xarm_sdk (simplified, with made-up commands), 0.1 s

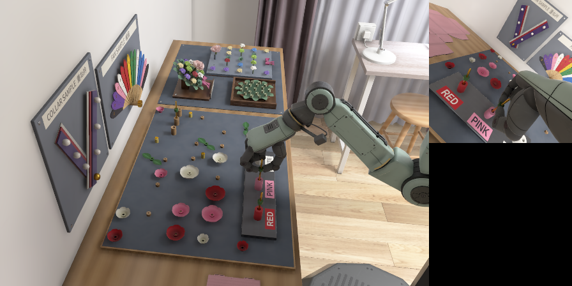R 462 123 86, 2 3 -100, 83 55 3, 2, tips 22 40 128, 24 68 131, 8 54 76, -13 52 68. Base. Camera 204 868 809, 37 -68 -63, -86 -50 4
arm.set_servo_cartesian([462.5, 123.4, 86.4, 178.2, -0.9, 123.6])
arm.set_gripper_position(15)
arm.move_thumb(22.4, 40.0, 128.3)
arm.move_index(24.4, 67.9, 130.9)
arm.move_middle(7.9, 54.4, 75.8)
arm.move_ring(-13.4, 52.0, 67.7)
base.move(0.0, 0.0, 0.0)

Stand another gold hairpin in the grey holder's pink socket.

arm.set_servo_cartesian([462.5, 123.4, 76.4, 178.1, -0.8, 123.6])
arm.set_gripper_position(0)
arm.move_thumb(23.7, 45.9, 126.2)
arm.move_index(25.5, 62.2, 128.3)
arm.move_middle(7.9, 54.0, 76.1)
arm.move_ring(-13.4, 52.1, 67.7)
base.move(0.1, 0.0, 0.0)
